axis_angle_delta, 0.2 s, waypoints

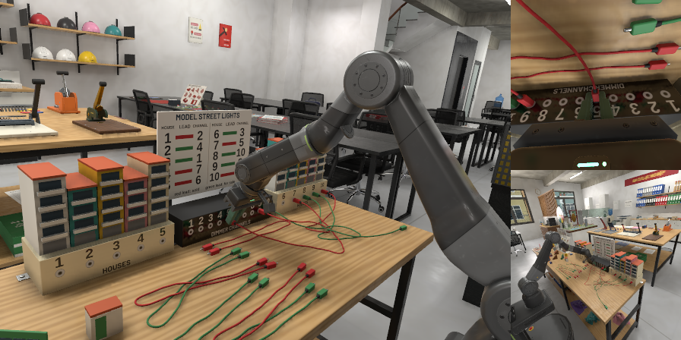R 748 -3 51, 49 0 -87, 0 100 0, 12. Base. Camera 50 663 466, 66 -71 -26, -71 -70 8

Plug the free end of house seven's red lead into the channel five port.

position: 0.3 0.0 0.0; rotation: -0.12 -0.99 -0.02 1.1; gripper: 0.0
